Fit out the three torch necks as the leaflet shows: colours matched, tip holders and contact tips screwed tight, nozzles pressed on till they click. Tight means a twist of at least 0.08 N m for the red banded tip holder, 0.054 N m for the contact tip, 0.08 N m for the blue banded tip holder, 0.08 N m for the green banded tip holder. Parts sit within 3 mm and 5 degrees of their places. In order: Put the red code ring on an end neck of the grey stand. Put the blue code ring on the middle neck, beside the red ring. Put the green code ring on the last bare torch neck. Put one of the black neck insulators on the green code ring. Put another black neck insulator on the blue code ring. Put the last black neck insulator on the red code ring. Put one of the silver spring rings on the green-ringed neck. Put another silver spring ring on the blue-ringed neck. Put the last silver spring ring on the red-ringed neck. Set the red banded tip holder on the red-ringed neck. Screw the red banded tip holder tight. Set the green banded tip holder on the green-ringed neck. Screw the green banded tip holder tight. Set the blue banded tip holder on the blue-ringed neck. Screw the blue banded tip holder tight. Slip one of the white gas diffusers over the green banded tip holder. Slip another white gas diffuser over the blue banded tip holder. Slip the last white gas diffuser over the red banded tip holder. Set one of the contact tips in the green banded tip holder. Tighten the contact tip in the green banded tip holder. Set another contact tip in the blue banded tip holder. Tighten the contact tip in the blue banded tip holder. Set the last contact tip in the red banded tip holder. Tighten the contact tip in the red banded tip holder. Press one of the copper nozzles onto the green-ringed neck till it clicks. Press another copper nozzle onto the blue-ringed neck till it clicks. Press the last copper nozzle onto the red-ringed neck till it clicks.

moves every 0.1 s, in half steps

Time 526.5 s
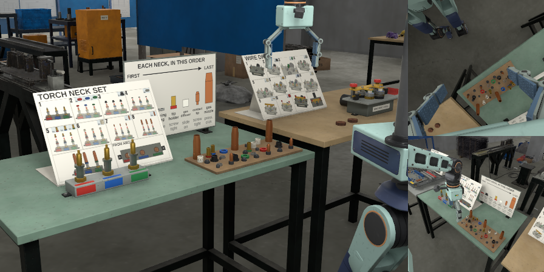C516 R569557643500600500404500472138e631460588

hold
B501501501
B503505505
B507510511
B510516516
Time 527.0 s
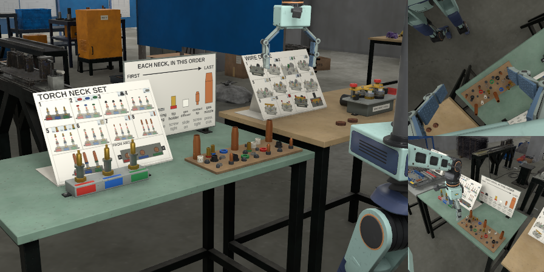C516 R566557643500600500404500470138e629460589

B513521520
B515525524
B518528528
B520531532
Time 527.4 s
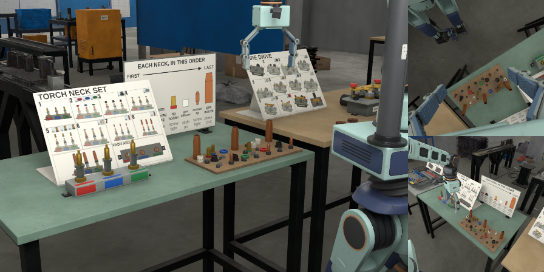C516 R549557640500600500407500464138e616460591

B521535535
B522536536
B523537538
B523538538
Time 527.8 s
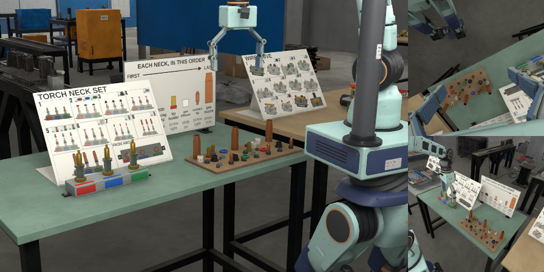C516 R524557633500600500411500454138e596460592

B522537537
B522536536
B521534535
B520532532
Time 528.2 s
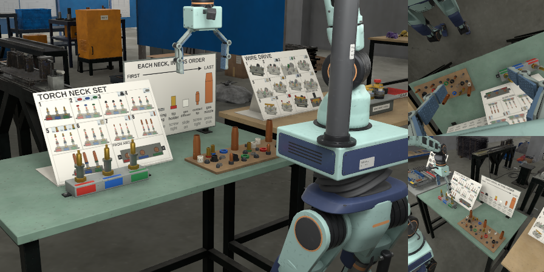C516 R500557624500600500417500444138e576460590

B518529529
B516525525
B513520521
B510516516
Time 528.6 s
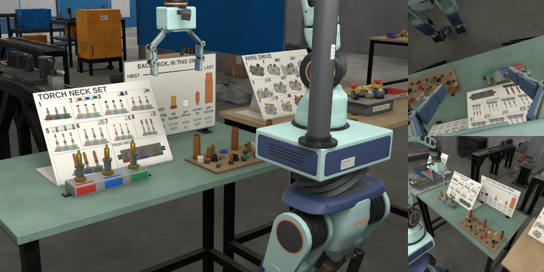C516 R483557616500600500422500438138e561460588

B507511511
B504506506
hold
hold
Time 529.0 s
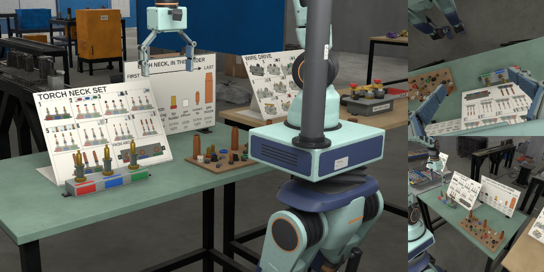C516 R479557613500600500423500436138e557460587

hold
hold
hold
R508504514500498500496
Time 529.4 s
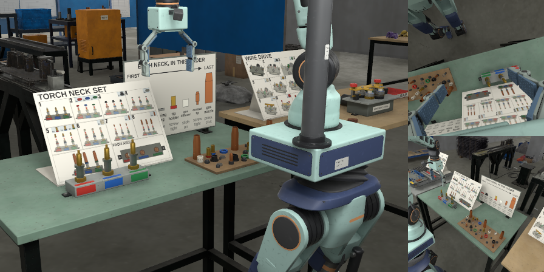C516 R479557613500600500423500436138e557460587

R518510532500498500484
R532520559500496500500
R543528583500492500476
R552534599500492500500
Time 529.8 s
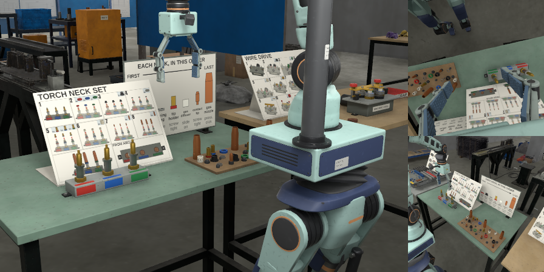C516 R487562628500600500426500433111e558460589

R557538608500492500478
R557538608502490499500
R560538611502490499478
R560538610502490499500
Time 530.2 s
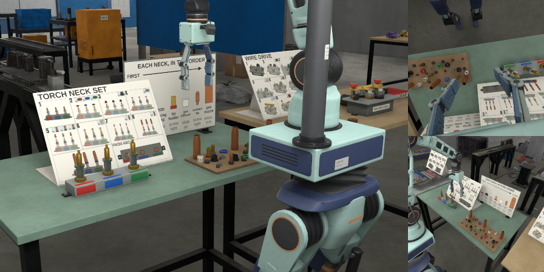C516 R499571651500600499431500428083e555461596

R557536606502492499478
R557538606502492499500
R559540608502490499477
R557540606502490499500
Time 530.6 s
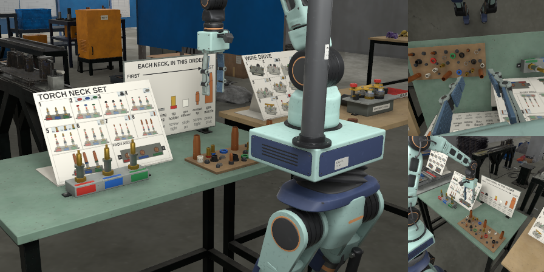C516 R512579675500600499436499423055e551465608

R557540606502492499481
R551538595502492501500
R543534581502494501493
R528524552
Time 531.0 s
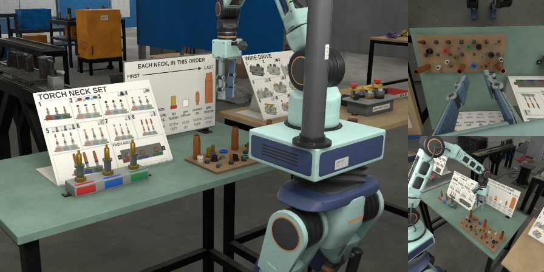C516 R522587694500600499440499420039e548472622

R515514529
R506506513
R502504506502500499500
hold
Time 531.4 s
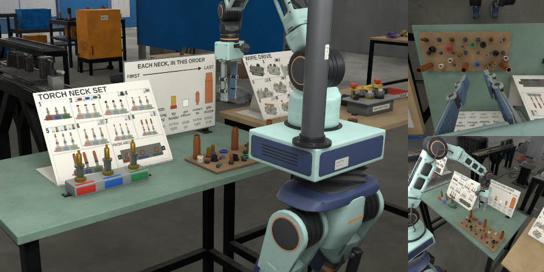C516 R524589697500600500440500420039e548474626

hold
hold
hold
R511512501
R524528503500498500500
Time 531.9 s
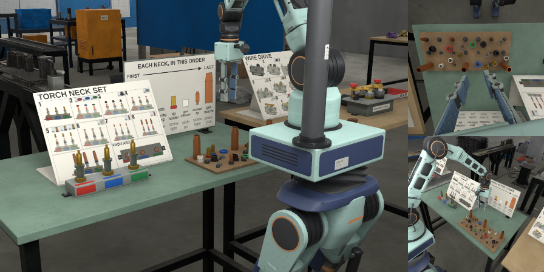C516 R524589697500600500440500420039e548474626

R542552508500496500500
R558572514500494500500
R567582516500494500500
R567582516500494500500
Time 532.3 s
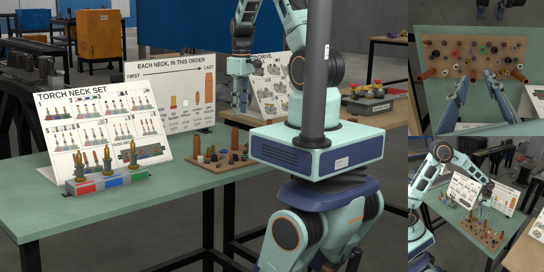C516 R536604699500600500443500418039e550478633

R567584514500492500500
R567584514500492500500
R566584512502494499500
R558578512502494499500e518540545
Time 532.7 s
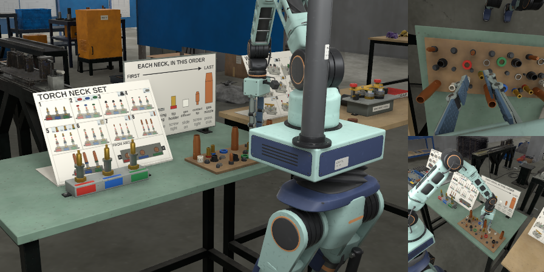C516 R550622702500600499448500415039e555487645

R542558508e512534534
R525536507
R511518503
R504508501
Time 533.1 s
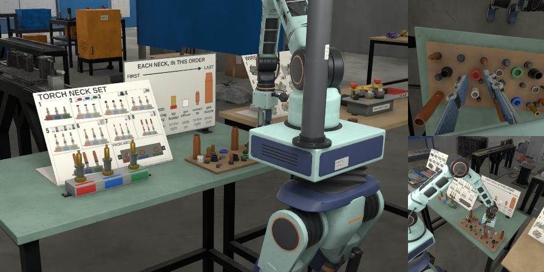C516 R556631704500600500449500414039e557492650

R500502500
hold
hold
hold
R500508500
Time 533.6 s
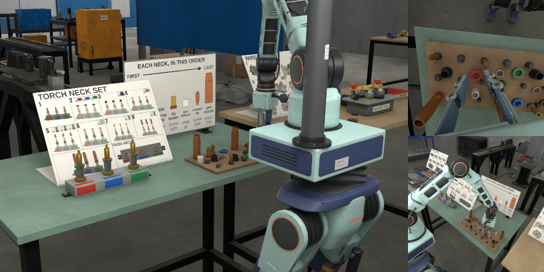C516 R556632704500600500449500414039e557492650

R498518501
R498522501
R500518500
R499512498
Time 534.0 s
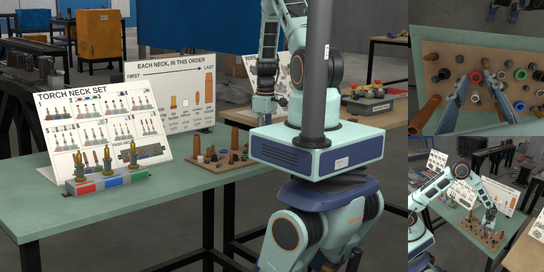C516 R556636704500600500449500414039e557495652

R500506500
hold
hold
R500500500500498500479
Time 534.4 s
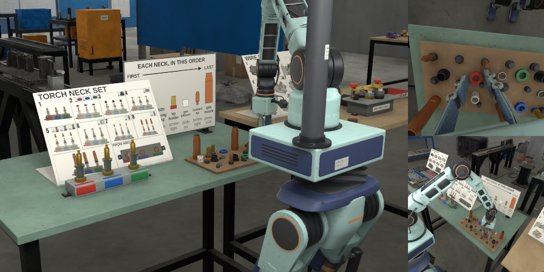C516 R556636704500600500449500414039e557495653

hold
hold
hold
hold
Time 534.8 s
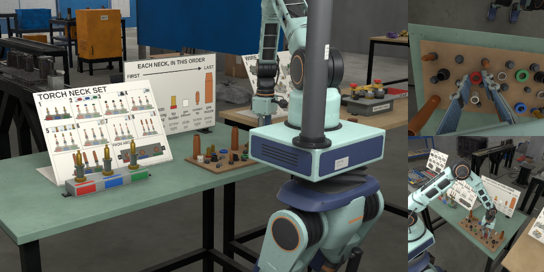C516 R556636704500600500450500413028e557495653

hold
hold
hold
R500488500
R498472499
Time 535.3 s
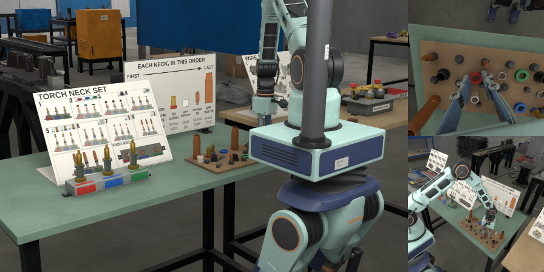C516 R556636704500600500450500413028e557495652

R485456490
R466450477
R436446459
R410448443
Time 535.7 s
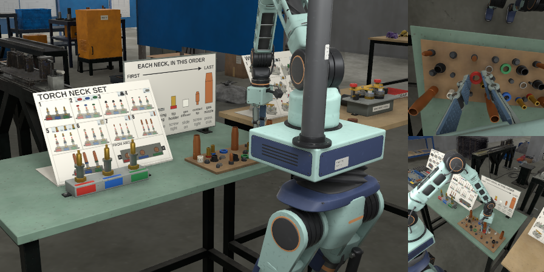C516 R549625699500600500450500413028e554487644

R399456434
R396462431
R396468431
R393470429
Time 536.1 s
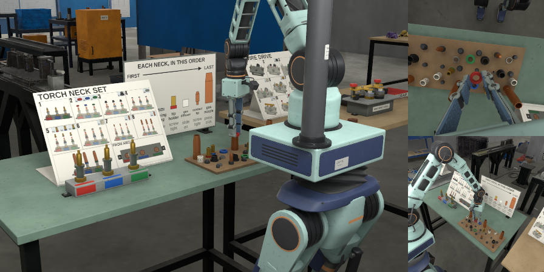C516 R527616684501600501450501413028e544479631

R389472429
R389474429
R391478428e457494448
R391478428e458496450
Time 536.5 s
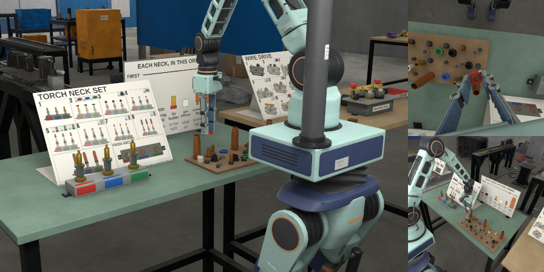C516 R503611669501600500450501413028e535476619

R391480428e462500455
R392482432e463504459
R389482429
R391484428
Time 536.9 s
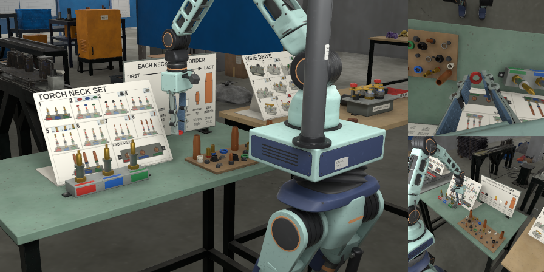C516 R479607653501600500450501413028e526477609

R390484426
R391486428
R393488427
R393490427
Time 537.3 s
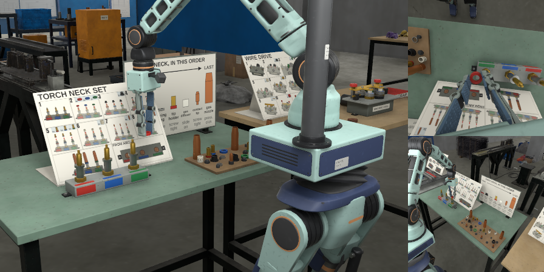C516 R456603637501600500450500413028e516482602

R393490427
R391492428
R391494428
R393496427
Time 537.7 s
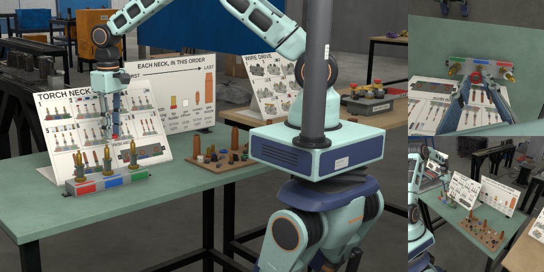C516 R432601622501600500450501413028e505492596

R400502432
R419508445
R446508466
R472508483
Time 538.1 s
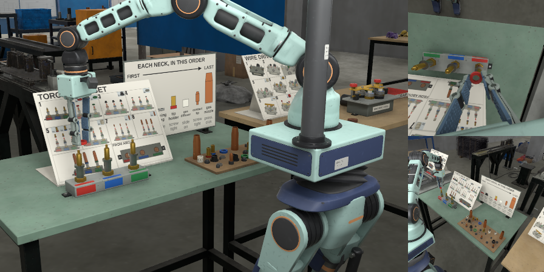C516 R414602610501600500450501413028e495506591

R490506495
R496504499
hold
hold
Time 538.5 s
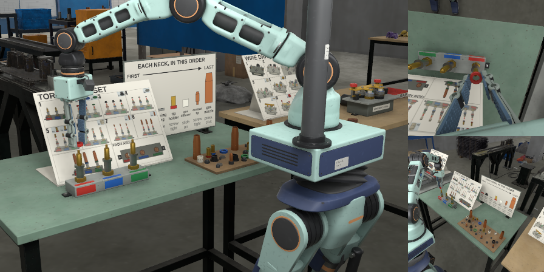C516 R413603609500600500450500413028e494508591

R500500500
hold
R500502500
R500510500
R501518502
R501526502
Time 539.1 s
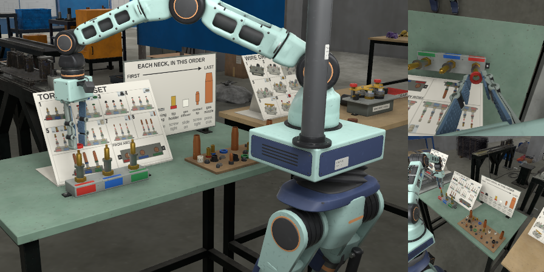C516 R413605609500600500450500413028e494509591

R500530500
R500534500
R500538500
R500538500
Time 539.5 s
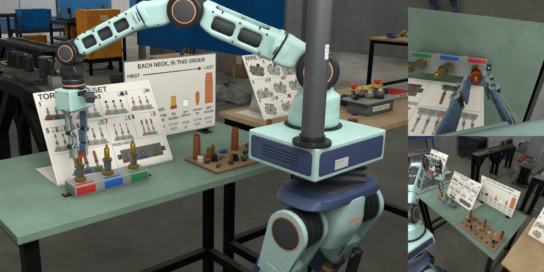C516 R413613609501600500450500413028e492512591

R500532500
R500520500
R500512500
hold
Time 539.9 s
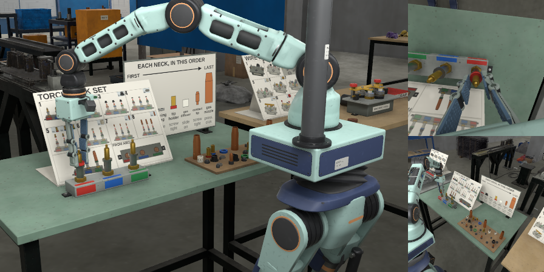C516 R413618609500600500450500413028e491514592

hold
R500500500500500500510
hold
hold
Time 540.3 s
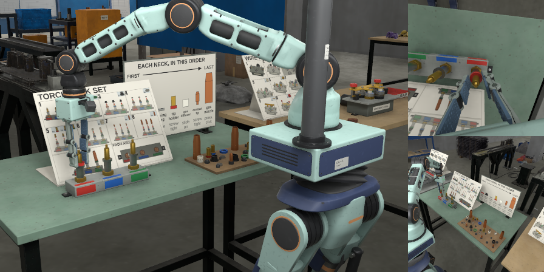C516 R413618609500600500450500413036e491514592

hold
R500498500
R500484500
R500466500
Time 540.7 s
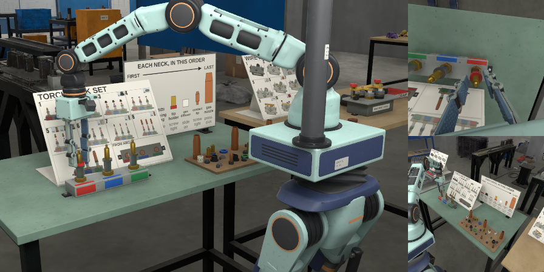C516 R413617609500600500450500413038e492514592

R502444501
R508432506501498502500
R528438523501496502500e529444498
R550454543502492501500
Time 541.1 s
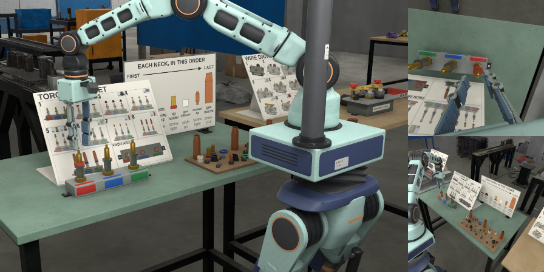C516 R415604611499600500451500413038e496505591

R573468564502490501500
R590478578502490501500
R600490583502490501500
R599498581502488501500
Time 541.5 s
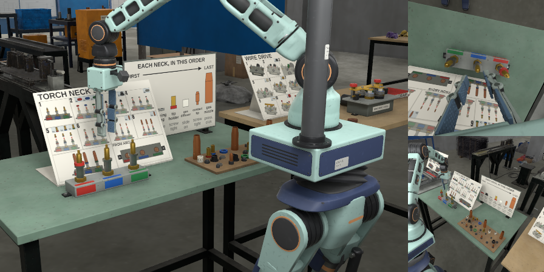C516 R434599627497600502458500409038e508489597

R599504581502488501500
R600506583502488501500
R597510582503490503500
R599514581503490503500
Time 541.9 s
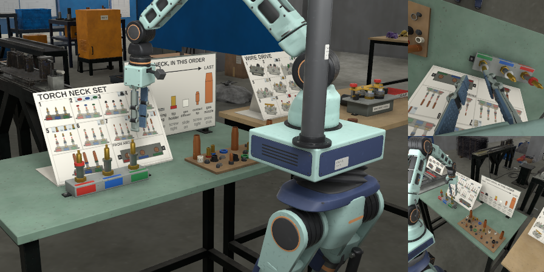C516 R455601644494600504466501406038e520480605

R599516581502488501500
R599518581502488501500
R599522581502490501500
R599524581502490501500
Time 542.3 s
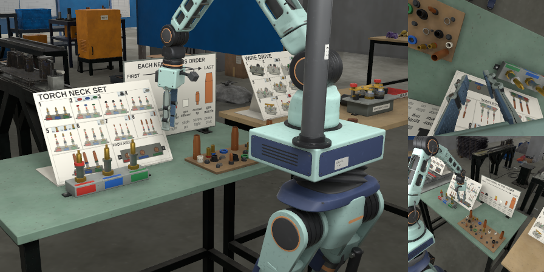C516 R477605662491599505475502403038e531476614

R594528578503488503500
R597532580503488503500
R596536578503488503500
R596540578505490503500
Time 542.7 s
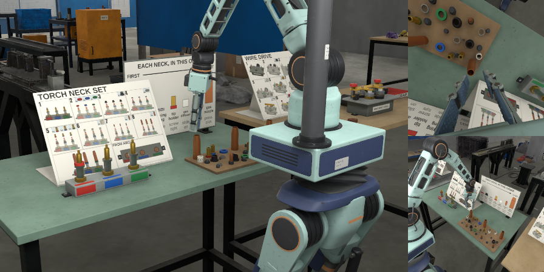C516 R498611679488599506484504401038e541478627

R594548576505490503500
R590556571502490501500e543534567
R574562559501492502500e533542563
R552562543
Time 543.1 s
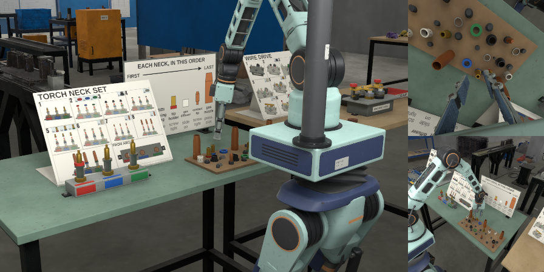C516 R516623694485599506491505401038e550485641

R530546524
R514528511502500499500
R503512503
R502508499
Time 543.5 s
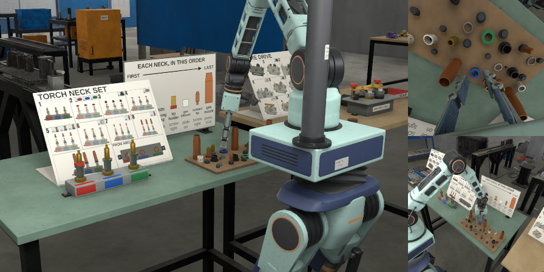C516 R520630697485599506491505401038e552490647

hold
hold
hold
R500492500498500494500
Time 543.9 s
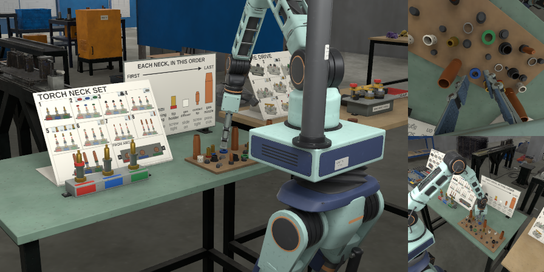C516 R521631697486599506491505401038e552490647

R500486500495500491500
R496484501495500489500
R497490503494500487500
R497506503494500485500
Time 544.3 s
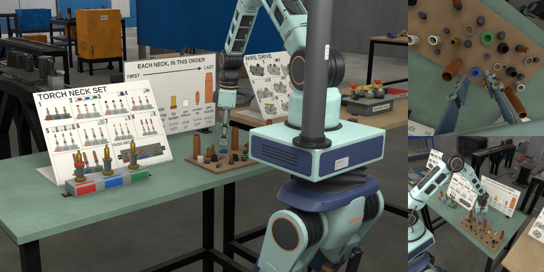C516 R520628698494600502491502400038e546490645

R497518503494500487500
R499518502497500490500
R499510502499500496500
R500506500
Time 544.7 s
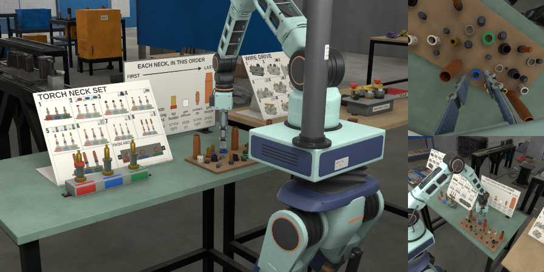C516 R520631698500600500491500400038e540495646

hold
hold
hold
R500508500
R500518500
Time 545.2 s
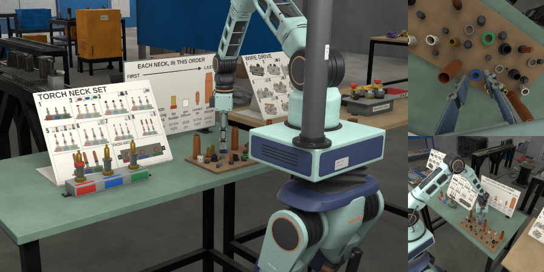C516 R520633698500600500491500400038e540495646

R501522502
R501520502
R500514500
R500506500
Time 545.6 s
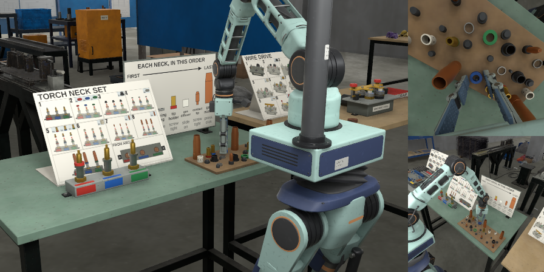C516 R520636698500600500491500400038e540498648

R500502500
R500502500500500500480
hold
hold
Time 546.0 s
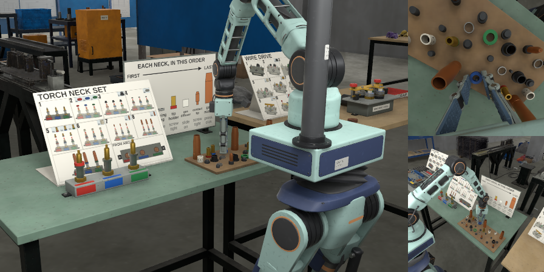C516 R520637698500600500491500400029e540498648

hold
hold
hold
hold
hold
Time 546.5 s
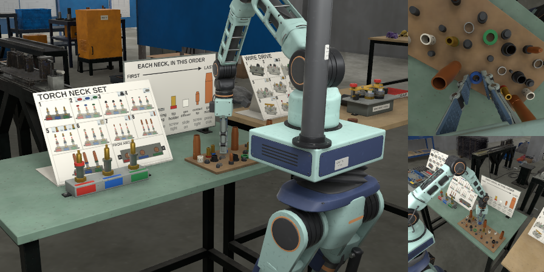C516 R520637698500600500491500400028e540498648

R502488499
R499472498
R494454493
R483440484
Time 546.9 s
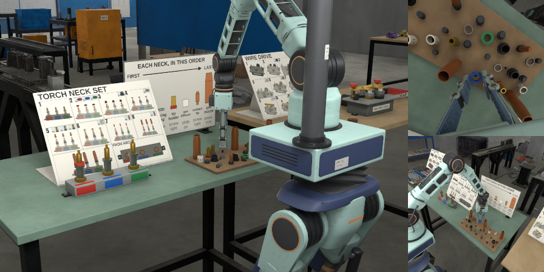C516 R519629697500600500491500400028e541494645

R459432466
R437426448
R422434435
R414446428
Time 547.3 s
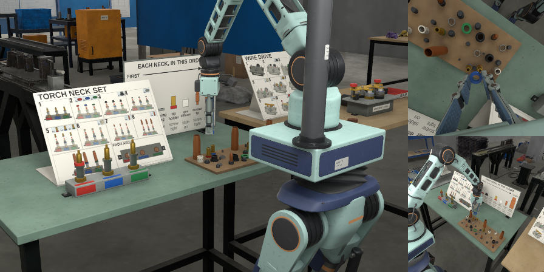C516 R505615686500600500491500400028e538484633

R408456423
R408464423
R404468422
R406472424
